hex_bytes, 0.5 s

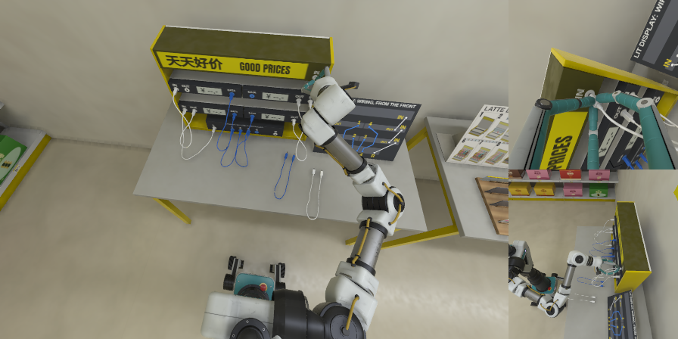R 228 532 640, 9 48 87, -24 86 -45, 4, tips 0 -3 198, 10 6 199, -10 6 199. Base. Camera 960, 0 89 46, 100 0 0

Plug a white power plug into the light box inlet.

7F57EA82E82D8B669BEDD800800800800800800800800800800800800
